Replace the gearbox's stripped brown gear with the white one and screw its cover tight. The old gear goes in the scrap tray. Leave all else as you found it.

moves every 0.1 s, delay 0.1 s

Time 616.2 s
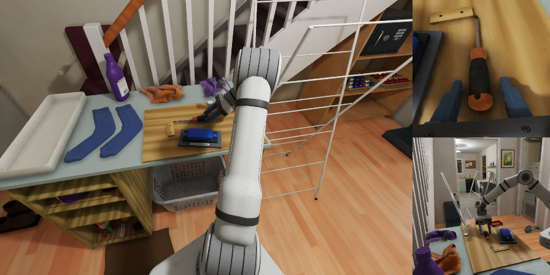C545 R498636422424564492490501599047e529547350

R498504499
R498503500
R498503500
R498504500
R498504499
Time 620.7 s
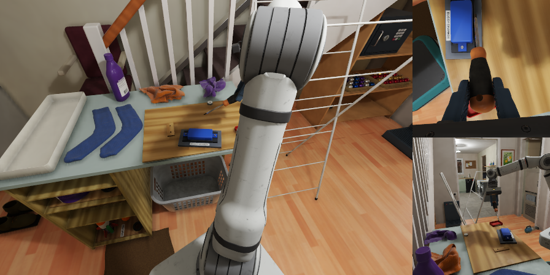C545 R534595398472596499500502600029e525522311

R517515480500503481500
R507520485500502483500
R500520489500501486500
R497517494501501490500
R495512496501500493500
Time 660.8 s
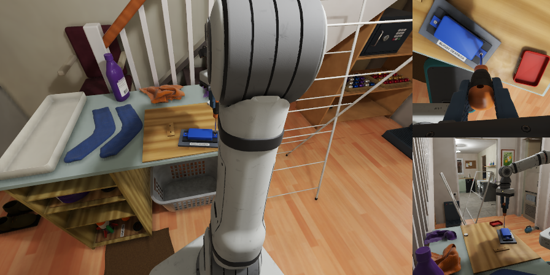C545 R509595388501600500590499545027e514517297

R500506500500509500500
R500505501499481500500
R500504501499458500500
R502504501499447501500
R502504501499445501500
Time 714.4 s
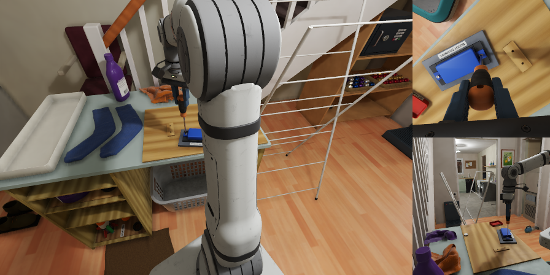C545 R478596391501600501403500523027e506519304

R499505501498445500500
R498505501498444499500
R499505499499444499500
R500505499499444500500
R500505499499445500500
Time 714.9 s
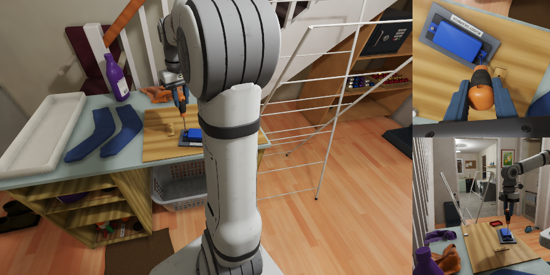C545 R477596390500600501427501432027e506519304

R500505501498445500500
R501505499499444500500
R501505499499444500500
R501505500499445500500
R499505500499448499500
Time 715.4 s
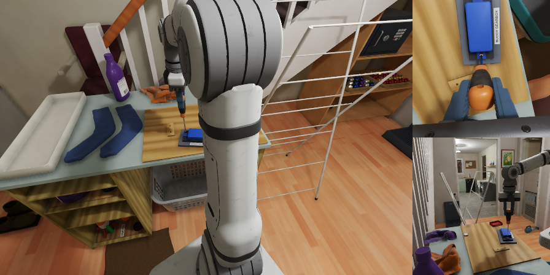C545 R478596390500600501517501401027e506519304

R499505501499466499500
hold
hold
hold
R501503500500499500508
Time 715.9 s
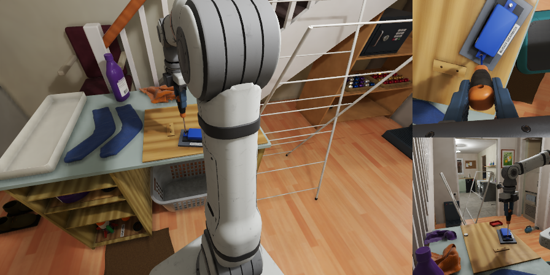C545 R477596390500600500553500415027e506519304

R501501500
R501498500
R501494500500500500500
R501490501500504501500
R501488502500509501500
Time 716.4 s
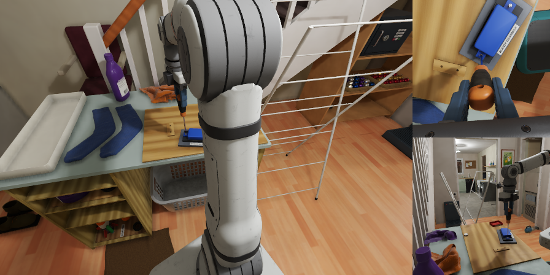C545 R478594390500600500551500414027e506519303

R502490503500516503500
R503492505499522504500
R506493508498527506500
R504495508498531506500
R504496508497532506500
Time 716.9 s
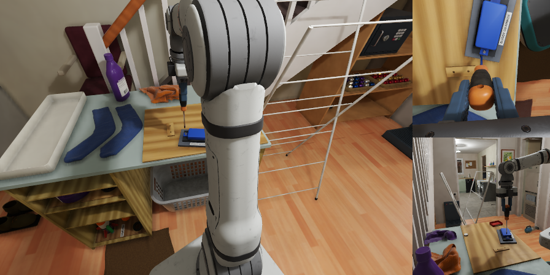C545 R480590393491600499512500401027e508519304

R504496509496532506500
R504497511495532506500
R504498510495532506500
R504499510494532506500
R504500511493531506500
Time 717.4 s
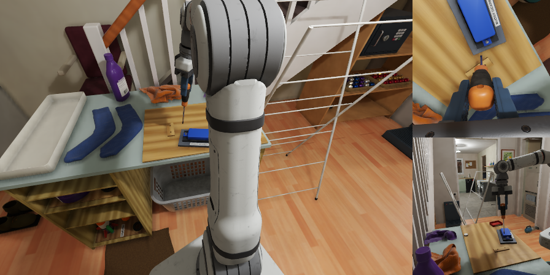C545 R482588399479598499455489411027e510520309

R503501512492531506500
R502501511492531506500
R503503511491531506500
R503504511490531506500
R503504511489531506500
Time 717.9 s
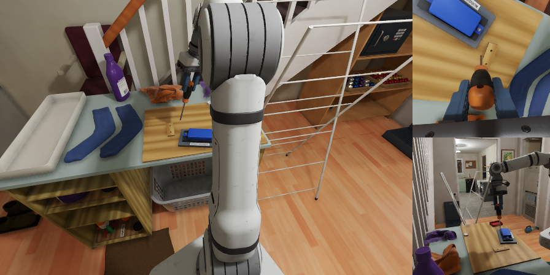C545 R483589405467594498417470452027e511522314

R503505512488530506500
R503506513487529506500
R503508513486529506500
R502508511486529506500
R503509511485529506500
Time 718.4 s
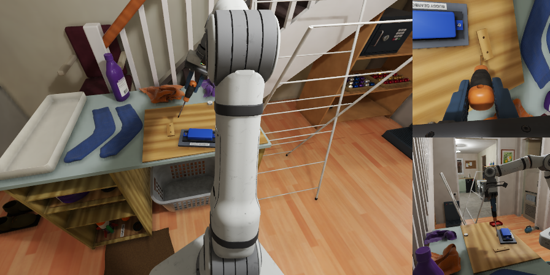C545 R485593411455589496411455510027e514525322

R503510511484529506500
R504512511483528506500
R502511509483527505500
R503512509482527505500
R503513510481526505500
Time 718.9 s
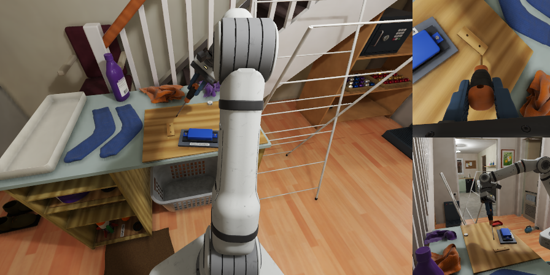C545 R486599417444583495435460564027e517529329

R504515509480526506500
R503515508480525505500
R503516506480524505500
R502516505481522504500
R503517506482519504500
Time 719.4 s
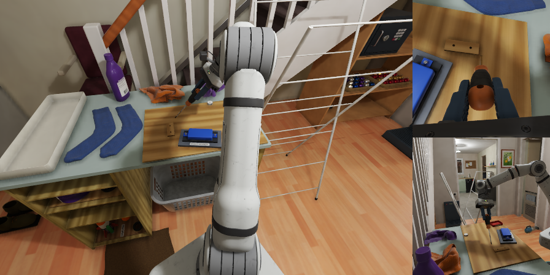C545 R488607421434574493474485595027e520534336

R503514503487514503500
R502512502491510502500
R501507501495505501500
R501506501
R504506501
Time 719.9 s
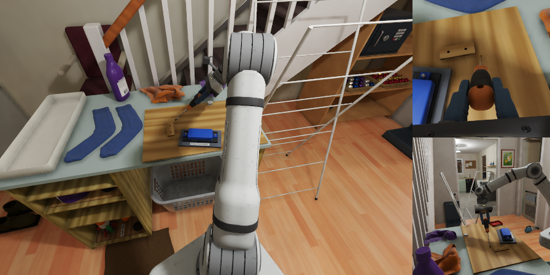C545 R489613422430571493490500599027e521537340

R508509500
R514517501
R518526501
R518533501500500499508
R516536501
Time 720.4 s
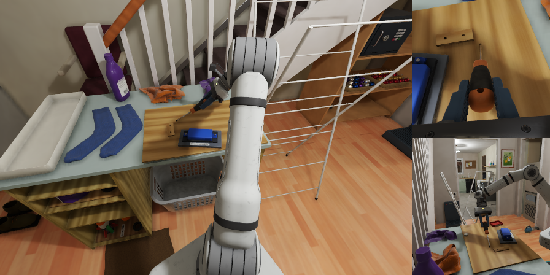C545 R496623423429570493490500599028e525541344

R512533501
R508528500
R505519500
R503511499500500499517
R501505500
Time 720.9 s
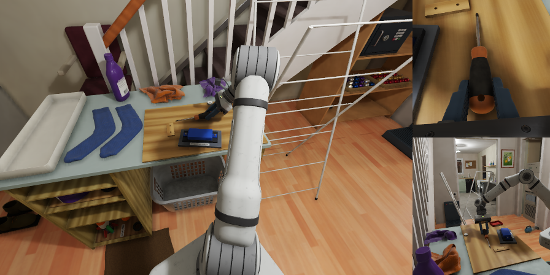C545 R500636423430571493490500599037e528546349

hold
R500500500500500500500
hold
hold
hold
R501497500
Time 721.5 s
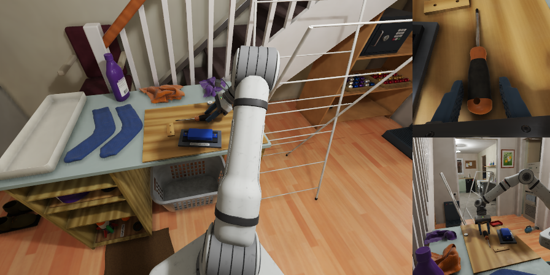C545 R500636423430571493490500599045e528546349

R502493500
R503487500
R504481498500501500500
R503474491500502501500
R500469484500502502528
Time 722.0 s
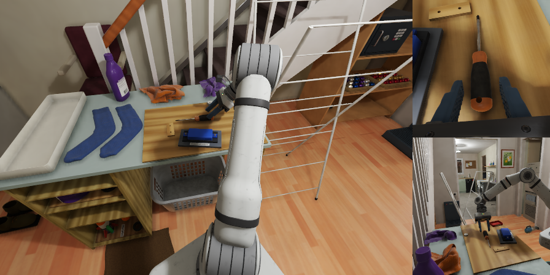C545 R501628421429571494491500600045e528542345

R496466474500503502500
R493468464500504502500
R491475455500505503500
R490485453500505504500
R490496456499504504500
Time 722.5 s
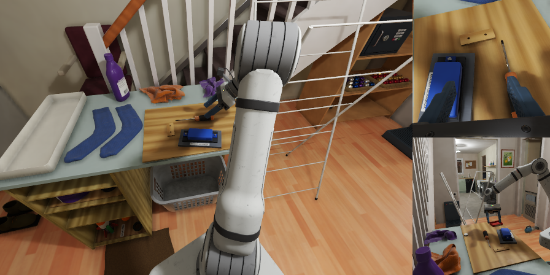C545 R498614402426567500499499600073e525527324

R491503462499504503500
R493507473500503502500
R496506483500502501500
R498504492
hold
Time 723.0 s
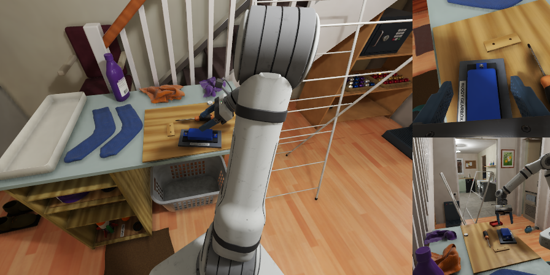C545 R495617389424565503504500600073e523523315

hold
hold
R499504501
R497510501500500500497
R495517501
R494522501500501501500
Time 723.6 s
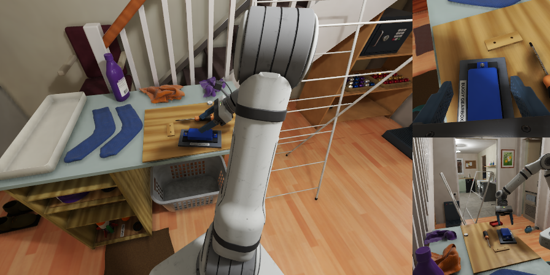C545 R494621390424565503504500600071e523524318

R495524501500501501497
R496522501
R498514501500500500497
R499508500
hold
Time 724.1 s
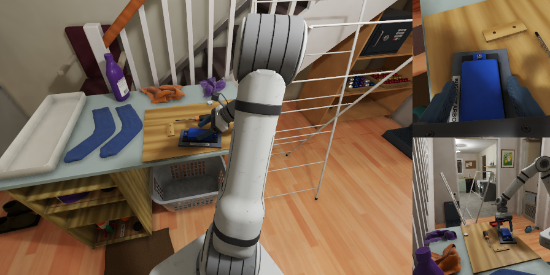C545 R492630390423564504505500600065e524527324

hold
R501500500
hold
R500500500500500500497
hold
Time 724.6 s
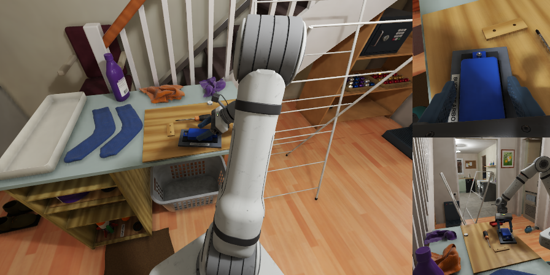C545 R492630390423564504505500600065e524527324

hold
R500500500500500500497
hold
R500500500500500500497
hold
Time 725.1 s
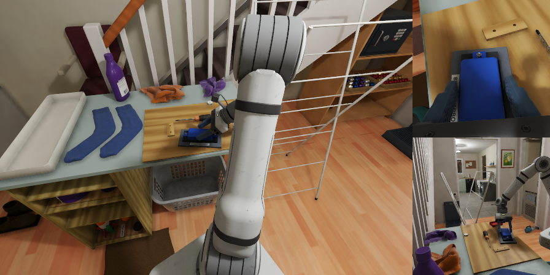C545 R492630390423564504505500600056e524527324

R500500500500500500497
hold
R500500500500500500497
hold
R500500501500501500497
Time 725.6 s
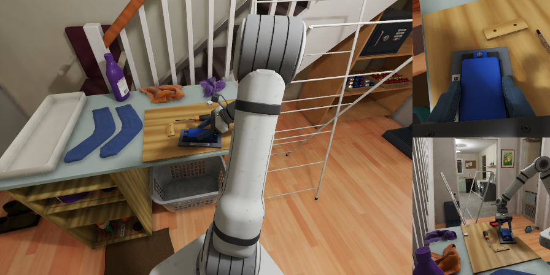C545 R492630390423564503505500600052e524527324

hold
hold
R501498501
R501496501
R500494501
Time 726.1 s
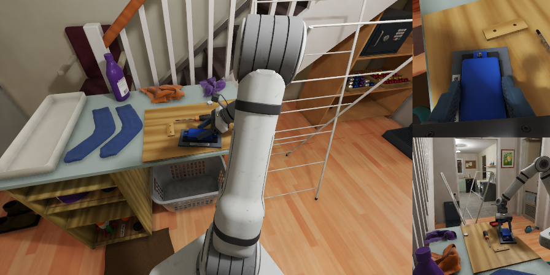C545 R492630390423564503505501600052e524527324

R500494501
R500495500
R500497500500500500500
hold
hold
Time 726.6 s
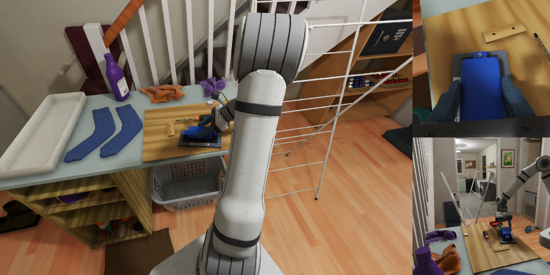C545 R492628390423564504505500600052e524526322

hold
R500498500
R500496500
R500493500
R500491501
R499489505
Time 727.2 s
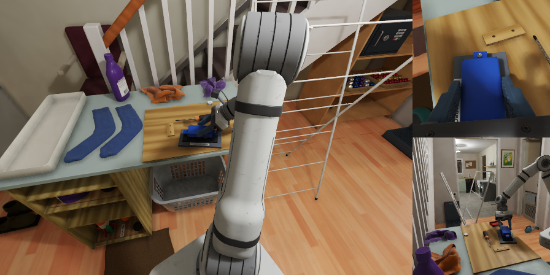C545 R492625390423564504505500600052e524525321

R497487511
R493488521
R490490530
R487493540500500499500
R485496546
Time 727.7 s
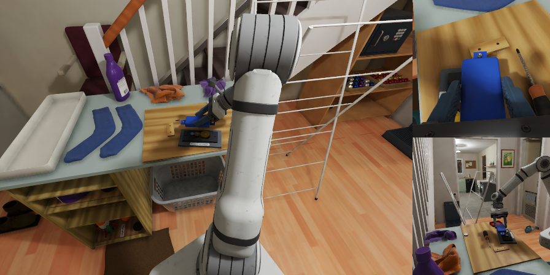C545 R488620403424564503505500600052e522528326

R483502548
R483507548
R484512546
R485517544501500500500
R486523539
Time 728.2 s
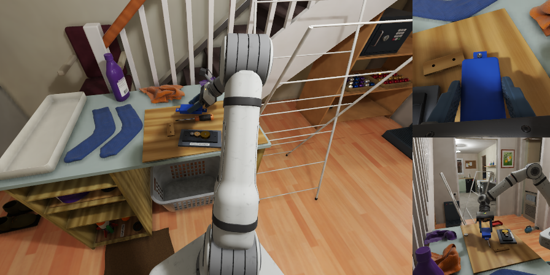C545 R479624427424565503504500600052e519541345

R488526532
R492524522
R496519514500500500500
R498512507
R499507503500500500513
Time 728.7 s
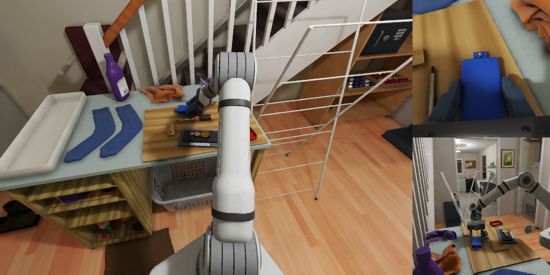C545 R475635438424565503504501600052e518552355

hold
hold
hold
hold
hold
R500498499
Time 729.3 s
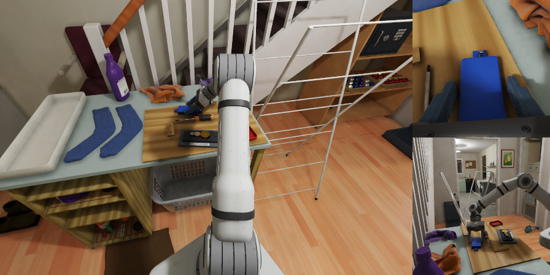C545 R475636438424565503504500600065e518552356

R500496499
R500492500
R500489500
R501485498
R502482495500500500497
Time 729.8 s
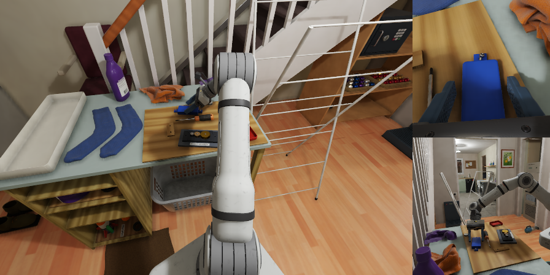C545 R475632438424565503504500600065e518550354

R506478487
R509475479
R514474467500500500497
R518476459
R520480452500500500497
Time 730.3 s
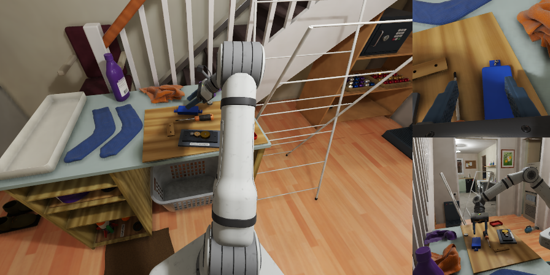C545 R480620427424565503504500600059e520538341

R521486449
R522493447500500500497
R522499448
R518505453499500500497
R514509461
